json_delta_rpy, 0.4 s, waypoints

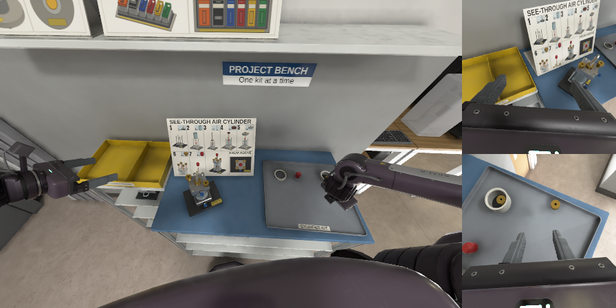R 320 -494 107, 15 -53 -83, -96 -28 1, 46. L 477 331 309, 61 -54 -57, -67 -75 0, 110. Base. Camera 129 -14 705, 64 -12 -76, -19 -98 0

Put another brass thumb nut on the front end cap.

{"right": {"position": {"x": -21.3, "y": -78.6, "z": -29.7}, "rotation": {"roll": -4.4, "pitch": -1.6, "yaw": -14.6}}, "left": {"position": {"x": 0.1, "y": -0.2, "z": 0.1}}}
